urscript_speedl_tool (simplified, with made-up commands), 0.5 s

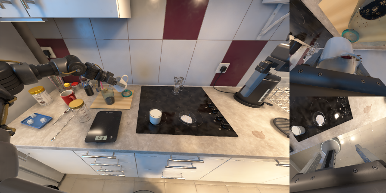R 351 164 212, 0 100 0, 98 0 -19, 110. L -179 369 595, 61 67 43, -68 16 71, 86. Base. Head 11 39. Camera 515, 0 63 78, 100 0 0

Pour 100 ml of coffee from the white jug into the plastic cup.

right: speedl(in_tool([0.000, 0.000, 0.000, 0.00, 0.00, 0.00]), a=5)
right: rq_move(0)
left: speedl(in_tool([-0.064, -0.123, 0.205, 0.04, 0.46, 0.33]), a=5)
left: rq_move(83)
set_base([0.000, 0.000, 0.000])
set_head([0.00, 0.00])
